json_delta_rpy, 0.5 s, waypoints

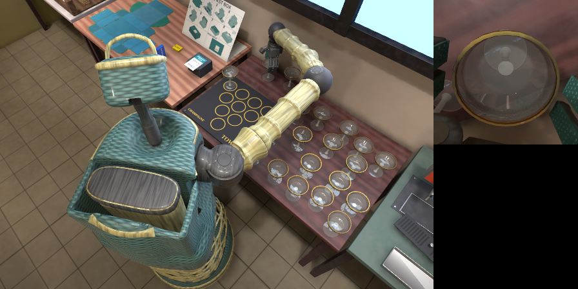R 930 -321 103, 0 1 -100, 97 26 0, 112. Base. Camera -377 -320 1279, 51 14 -85, 21 -98 -3

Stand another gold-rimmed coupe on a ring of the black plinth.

{"arm": {"position": {"x": -0.1, "y": 0.3, "z": -4.5}, "rotation": {"roll": 0.0, "pitch": -0.1, "yaw": 0.0}, "grip": 0.64}}
